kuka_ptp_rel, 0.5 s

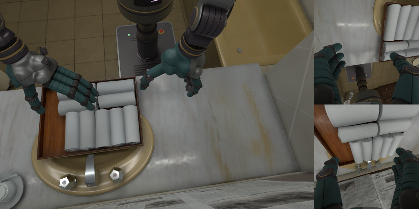R joints 45 39 22 106 -25 17 -97, 713 -398 195, 36 24 -90, 2 96 27, 202, tips 0 -119 232, 37 116 235, 0 116 235, -37 116 235. L joints -10 49 -5 104 -5 25 100, 679 21 181, 5 -24 -97, -1 -97 24, 175, tips 0 103 232, 37 -101 235, 0 -100 234, -37 -100 234. Torso joints 238. Camera 1022 -86 914, -34 7 -94, 14 99 2

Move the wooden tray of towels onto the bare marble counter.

R: PTP_REL {A1 17.08, A2 5.27, A3 12.71, A4 -2.39, A5 1.93, A6 0.17, A7 -11.78}
L: PTP_REL {A1 -3.76, A2 6.48, A3 2.91, A4 -6.27, A5 3.89, A6 -1.22, A7 1.75}
L: GRIP(175.0)
